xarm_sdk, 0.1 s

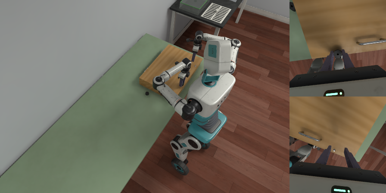R 413 -387 177, 0 0 -100, 41 -91 0, 56. L 328 -111 122, 0 0 -100, 17 -99 0, 34. Base. Camera -254 994 1621, 39 -43 -81, -73 -68 0
right.set_servo_cartesian([412.9, -386.5, 176.8, -180.0, 0.0, 24.4])
right.set_gripper_position(370)
left.set_servo_cartesian([328.1, -111.1, 122.0, -179.8, 0.0, 9.8])
left.set_gripper_position(226)
base.move(0.0, 0.0, 0.0)

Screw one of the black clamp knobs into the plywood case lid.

left.set_servo_cartesian([328.1, -111.1, 121.1, -179.9, 0.0, 9.8])
left.set_gripper_position(1)
